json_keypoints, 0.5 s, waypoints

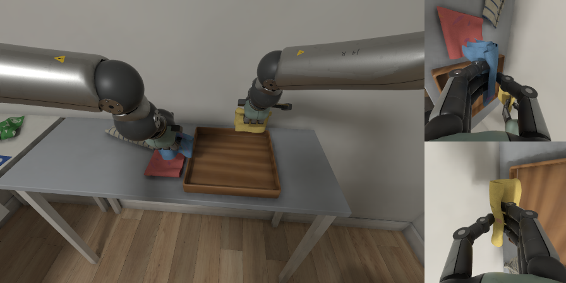R 761 -79 162, 72 0 -70, -70 0 -72, 1, tips 0 -8 143, 23 9 147, 0 10 147, -23 10 147. L 596 167 181, 72 0 -70, 70 -1 72, 0, tips 0 7 143, 23 -13 146, 0 -10 145, -23 -13 147. Base. Camera 140 8 554, 75 7 -66, 9 -100 0
{"right": {"points": [674.6, -78.1, 245.3, 767.9, -78.6, 169.1, 753.3, -78.6, 154.1], "thumb": [0.0, -8.3, 143.5], "index": [23.0, 9.1, 147.0], "middle": [0.0, 10.3, 146.6], "ring": [-23.0, 9.6, 146.6]}, "left": {"points": [509.6, 166.3, 265.0, 602.7, 166.8, 188.6, 588.7, 166.9, 174.2], "thumb": [0.0, 7.5, 142.8], "index": [23.0, -12.9, 146.3], "middle": [0.0, -10.3, 145.4], "ring": [-23.0, -12.6, 146.6]}, "base": [0.0, 0.0, 0.000]}

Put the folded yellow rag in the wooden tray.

{"right": {"points": [704.9, -78.2, 209.2, 798.2, -78.5, 133.1, 784.3, -78.5, 118.7], "thumb": [0.0, -0.1, 139.9], "index": [23.0, 9.1, 146.5], "middle": [0.0, 2.0, 143.4], "ring": [-23.0, 9.3, 146.5]}, "left": {"points": [509.5, 166.5, 264.8, 602.6, 166.9, 188.4, 588.6, 167.0, 174.1], "thumb": [0.0, -0.2, 139.1], "index": [23.0, -13.4, 146.3], "middle": [0.0, -2.4, 142.3], "ring": [-23.0, -11.8, 146.6]}, "base": [0.0, 0.1, 0.000]}
